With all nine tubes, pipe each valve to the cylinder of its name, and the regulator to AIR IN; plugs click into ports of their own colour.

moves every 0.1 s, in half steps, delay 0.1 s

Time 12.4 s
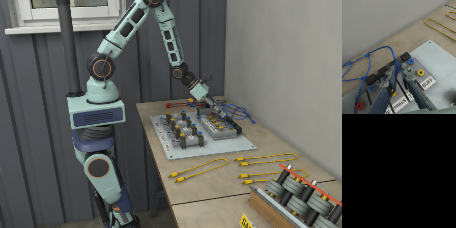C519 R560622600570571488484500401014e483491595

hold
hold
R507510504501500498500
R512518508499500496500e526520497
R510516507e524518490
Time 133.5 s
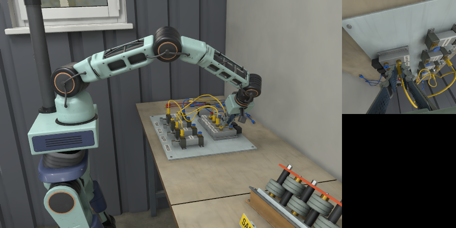C519 R561622571481573566404500472014e499530506

hold
hold
hold
hold
R494500523
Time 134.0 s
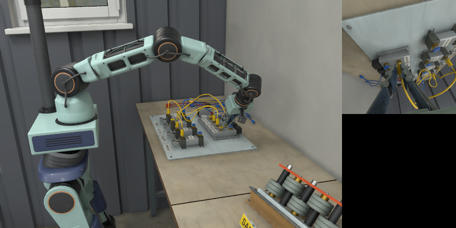C519 R561622571481573565404500472014e499530506

R489502545502500500500
R486506552
R489510543
R492512525
R496512510
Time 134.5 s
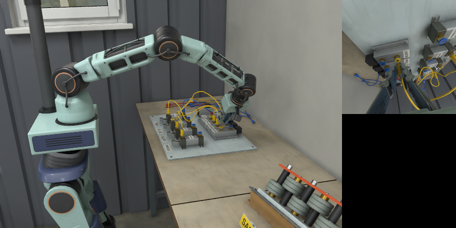C519 R558624581481573566404500472014e499530510

R500510500
R502510498
R500514500
R500518500
R500522500498500500500
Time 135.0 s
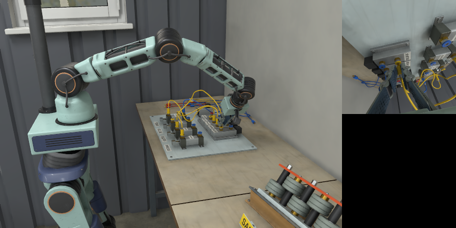C519 R558627581481573566404500472014e500532511

R500530500
R498536500494500499500
R498542500
R500550500490500500500
R500554500490500500500
